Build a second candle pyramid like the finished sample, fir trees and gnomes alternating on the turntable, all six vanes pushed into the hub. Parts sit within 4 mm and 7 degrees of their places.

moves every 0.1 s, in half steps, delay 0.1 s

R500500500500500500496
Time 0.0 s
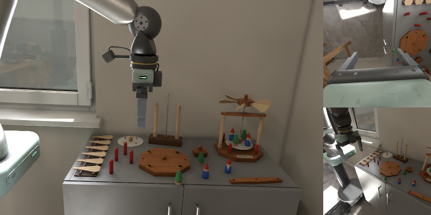C517 R490557406500600500496500600110e407467420

R503500514
R506500535500500500491
R511502564
R516502588500500500491
R519502602
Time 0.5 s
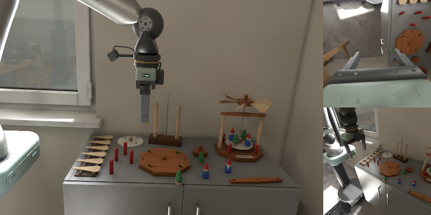C517 R492557417500600500496500600088e407467422

R520502608500500500492
R520502608
R520502608500500500491
R519502607
R520502608500500500491
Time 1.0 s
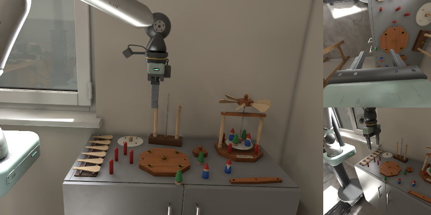C517 R498558447500600500496500600071e412470431

R521502608
R520502606502500499491
R519502607
R519502607500500500491
R520504608
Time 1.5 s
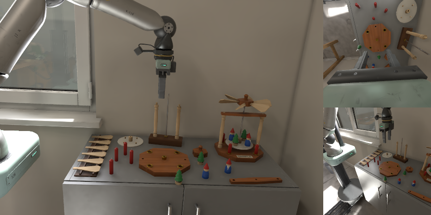C517 R503558476500600500496500600044e420477443

R520504608502498499491
R519502607
R519502607499500498492
R520504606
R520508604
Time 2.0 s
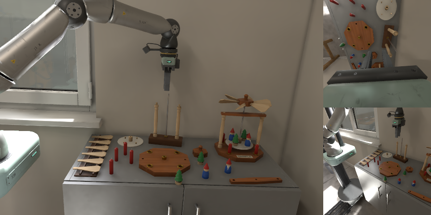C517 R508559506500600499496501600027e430492458

R514518575
R507532537
R503528510
hold
hold
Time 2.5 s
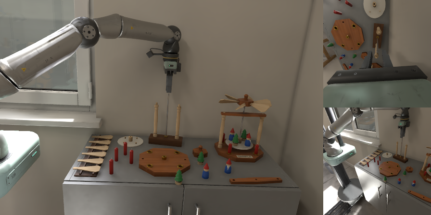C517 R511565520500600499496501600027e437507468

hold
hold
hold
R500514500
R500530500
R500542500
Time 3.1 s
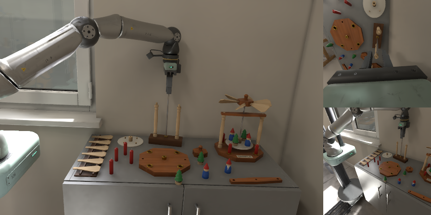C517 R511567520500600499496501600027e437506468

R500544500
R501538502
R503528501
R502514499
R500506500
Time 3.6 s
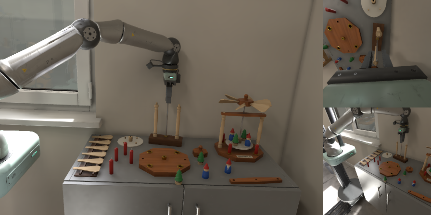C517 R511576520500600499496501600027e437508469

hold
hold
R500500500501500502473
hold
hold
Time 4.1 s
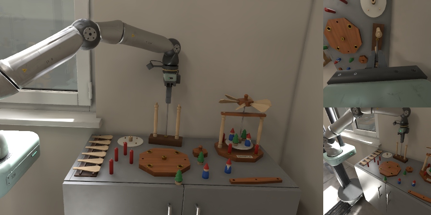C517 R511577520500600500496500600005e438508469

hold
R499498498
R499486498
R500470500
R501460497
R500458491
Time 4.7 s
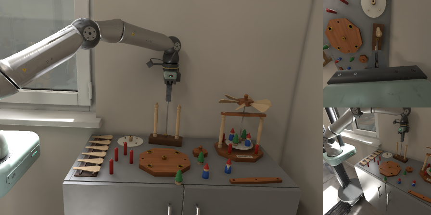C517 R511574520500600500496500600005e437508468

R498464463
R497472435
R495480413
R496488404e471438454
R496490404500500500500e471446454
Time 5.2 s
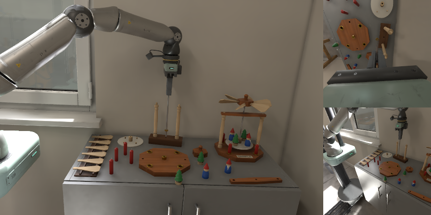C517 R510565507500600500496500600005e434496460

R494488405
R495488402
R495492407
R496506424
R497520444
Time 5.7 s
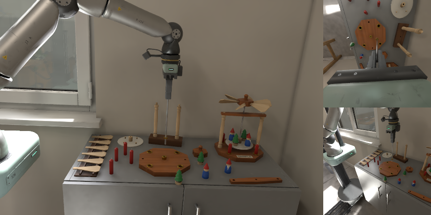C517 R509562480500600500496500600005e427484447

R499530470
R500532491
R500520500
hold
hold
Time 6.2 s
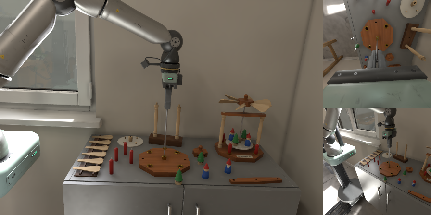C517 R509569473500600500496500600005e427483445

hold
hold
R498504501
R498508501501500497500
R498510501
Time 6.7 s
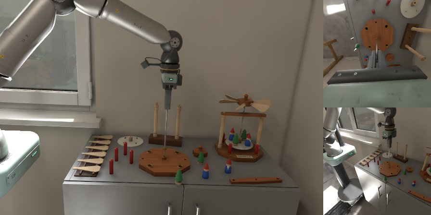C517 R508570473500600500496500600005e427483445

R500510500500500500500
R500512500
R500512500
R500510500
R500510500
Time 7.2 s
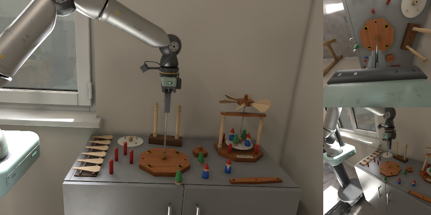C517 R508573473501600500496500600005e427483445

R500510500
R500510500
R500512500
R500512500
R500510500
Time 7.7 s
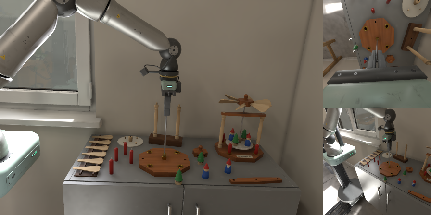C517 R508576473501600500496500600005e428484445

hold
hold
R500502500500500500510
hold
hold
hold
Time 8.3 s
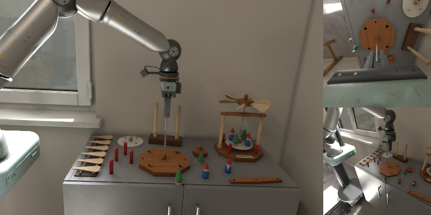C517 R508577473501600500496500600015e429484445

R500494500
R500476500
R494462501
R479464502502498495500
R460482504501496488504
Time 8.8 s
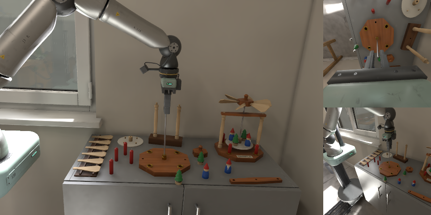C517 R508572473501600500496500600015e427483445

R436516505501494484500
R421546507502492481504
R417558507501490479500
R418558511501490479503
R421558521503492479500
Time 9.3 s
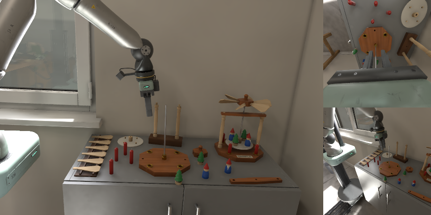C517 R490578474516599502489500599022e411472442

R427558533505492478503
R437560549505490478500
R448558563503490479503
R462554577503490479500
R471550586505490478500
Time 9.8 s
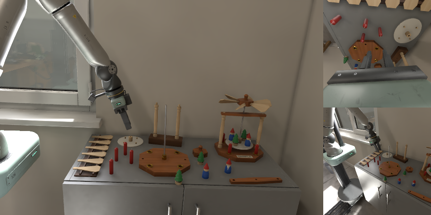C517 R472595485536593508481499598031e400471451

R479548593506492479500
R484546595506492479505
R489546592506492479500
R495544580505492482500
R508540547
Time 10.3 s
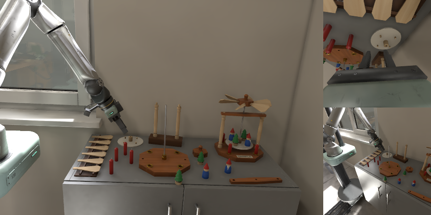C517 R466608510553583516472499596036e384487482

R516532519501498497500
hold
R501504502
hold
hold
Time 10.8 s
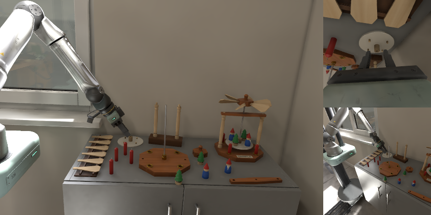C517 R468615517556581518470500595036e383495490

R508512503
R518526505
R521528506
R515522504
R509514505
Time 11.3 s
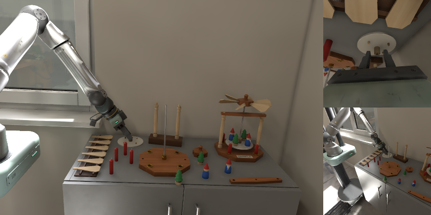C517 R471619518556581517470500596036e386499493

R505508502
R502502499
hold
R500500500500500500464
R500500500
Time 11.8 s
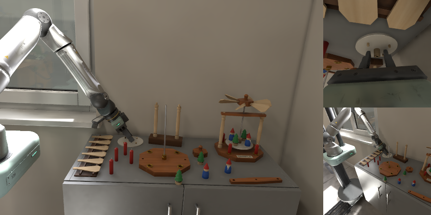C517 R472621518556581518470500595036e387501494

hold
hold
R500496500
R500482500
R502464499
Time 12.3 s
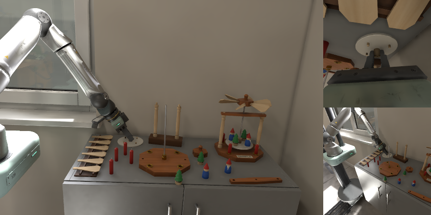C517 R472621518556581518470500595016e387501494

R510440493
R520422486
R526410481
R530404479
R532400478500498500500
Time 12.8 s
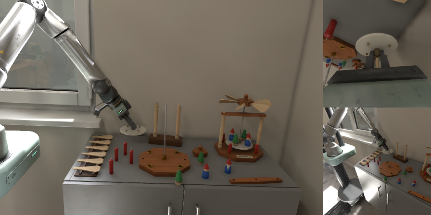C517 R476603516556581518470500595016e389487481

R533402477
R533402477
R533402477499498498500
R539406474
R547412468500498500500
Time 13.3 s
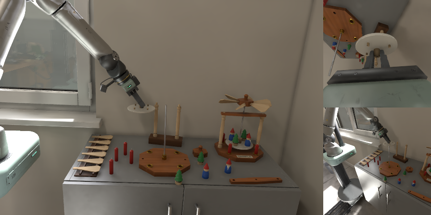C517 R485576509556581518469500595016e393473459

R559428460
R570446452
R578472446500498500500
R578490446
R561502457
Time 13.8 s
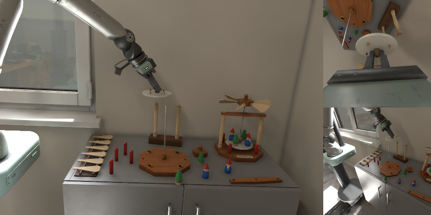C517 R502558497556581519467500594016e400469445

R540506472
R520504486
hold
hold
hold
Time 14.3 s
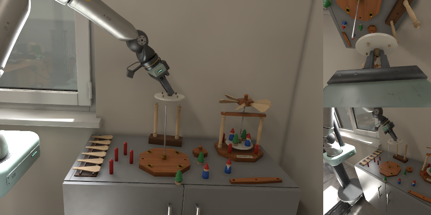C517 R512559490556581519467500594016e407471443

R497500484
R491502462
R486502440500498500500
R485504429
R487508442
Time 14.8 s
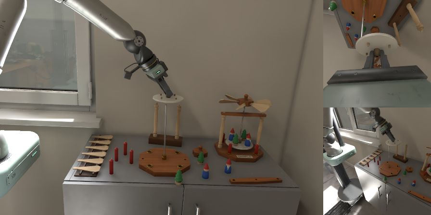C517 R510559483556581520466500594016e405469439

R491510464
R497508484
hold
hold
hold
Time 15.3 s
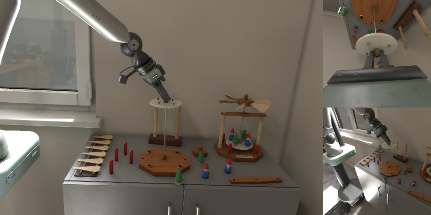C517 R508561474556581520466500594016e403467434

hold
R500502500
R500504500
R500508500
R500510500
R500512500
R500512500
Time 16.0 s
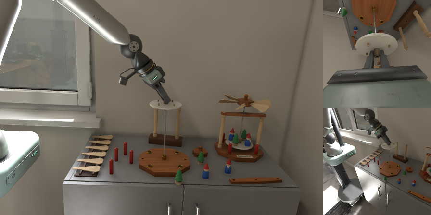C517 R508563474556581520466500594016e404468434

R500508500
hold
hold
R502522499
R502546499
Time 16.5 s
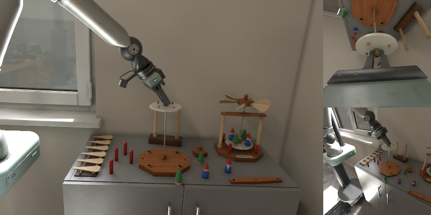C517 R508565474556581520466500594016e405468435

R503568501
R502582499
R502590499
R502590499502500499500
R504588498
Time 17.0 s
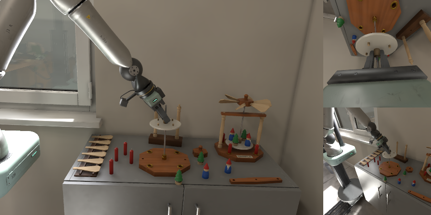C517 R509584474556581520466500594016e415474439

R504586498
R502584499
R502576499
R502556499
R500536500
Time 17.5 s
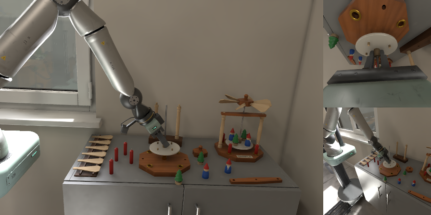C517 R510607473556580520466500594016e430485444

R498516501
hold
hold
R500502500498500501511
hold
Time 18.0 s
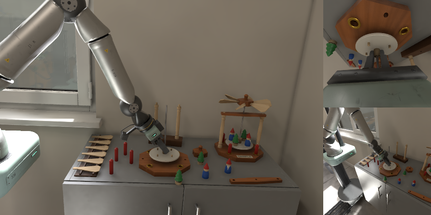C517 R510612473556580520466500594016e433487446

R500500500
R493488495
R482474491501500502503
R468466471500500504500
R459468442499502507505
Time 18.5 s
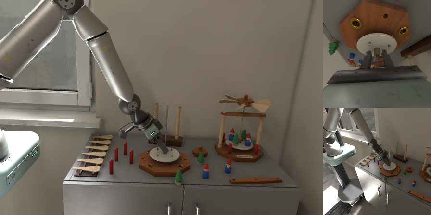C517 R508609472555581520466500594030e430485445

R457472421496502511500
R466478408495502513505
R496488406494504516500
R534498414494504516504
R563508429495502513500
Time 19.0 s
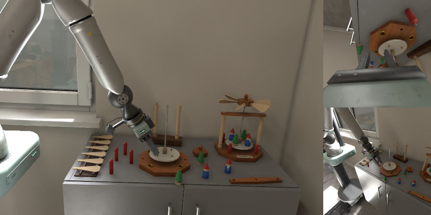C517 R500603451547587516469500595040e424476427

R573514440497502512500
R561522461498502510500
R538530486
R517524498
hold
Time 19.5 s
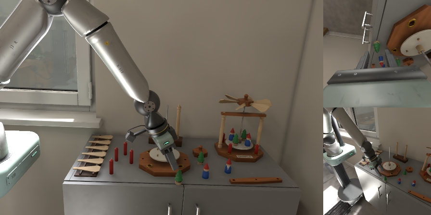C517 R515607438538591513470499595044e436485415

R500502500
hold
hold
R505508502
R511524504
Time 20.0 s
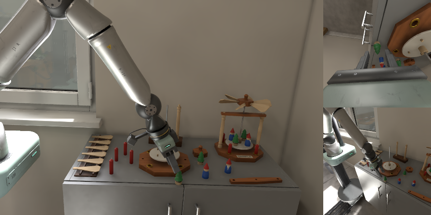C517 R516609438539591513470499595044e437486415

R516540506
R521548507
R520544508
R515536504
R508522503
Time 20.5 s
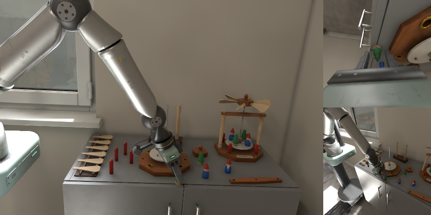C517 R520619439539591513470499595044e445493418

R505512502
hold
hold
R500500500498500501460
R500500500498500501460
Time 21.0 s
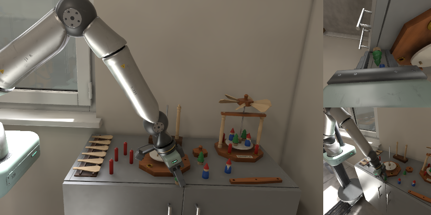C517 R522622440539591513470499595044e447496418

R498500501500500500460
hold
R500496500
R500484500
R497470504
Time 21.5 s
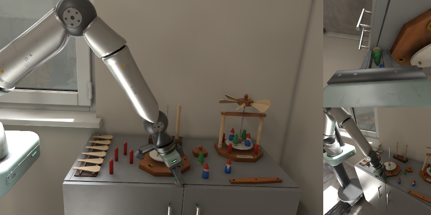C517 R522622440539591512470500595026e447496419

R487460520
R475456536
R462458554499500498500
R454462565
R450464571
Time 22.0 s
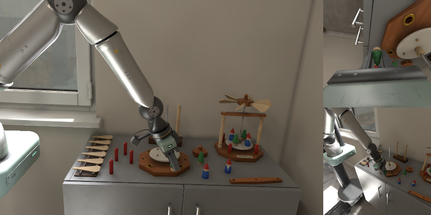C517 R516612447539591512470500595026e439488424

R452468570
R456478564497500499500
R462490554
R478510533
R494524510
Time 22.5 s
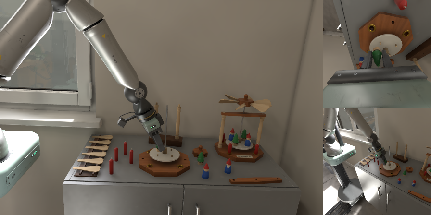C517 R504605465540591511470502595026e427481440

R500518500
hold
hold
hold
R500502500
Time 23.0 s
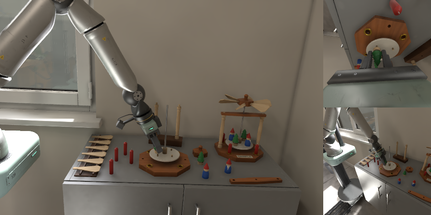C517 R503608466540591511470502595026e428482442

R500506500
R500510500
R500510500
R500510500
R502512499
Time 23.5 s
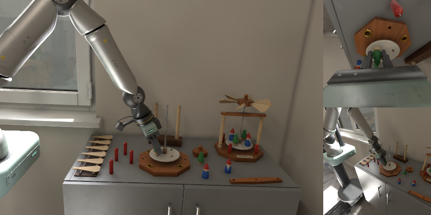C517 R503610466540591511470502595026e429483443

R500512500
R500508500
hold
hold
R500500500500500500510
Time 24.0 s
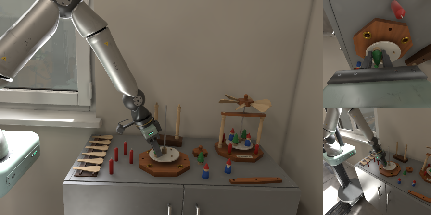C517 R503612466540591511470502595026e430484443

hold
hold
hold
hold
R495486498
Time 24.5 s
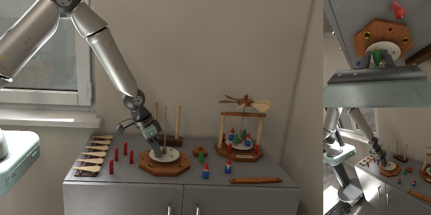C517 R503612466540591511470502595036e430484443

R487466495
R479448494
R477434494500504500500
R486418494501516502500
R504404494501532502503
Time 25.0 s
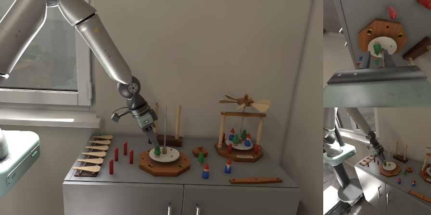C517 R499599465540591510473502596036e422477440

R514398493500542500500
R517394494500546500500
R525396492500548500500
R538402491500552500500
R558420487500554500500
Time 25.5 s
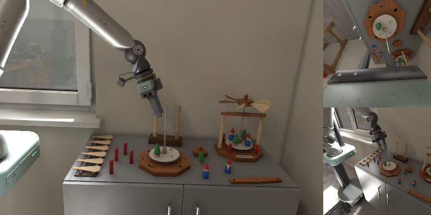C517 R504570463541591494515500599039e406470443

R580442481500554500503
R594472479500550500500
R600500478500544500500
R594532479500536500500
R581560483500528500500
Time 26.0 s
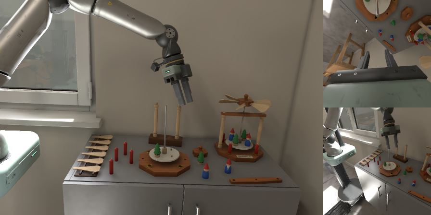C517 R527561458533591476558500581042e420481453

R556582491501520497500
R531598496
R517604498499502498500
R513608498
R511606499
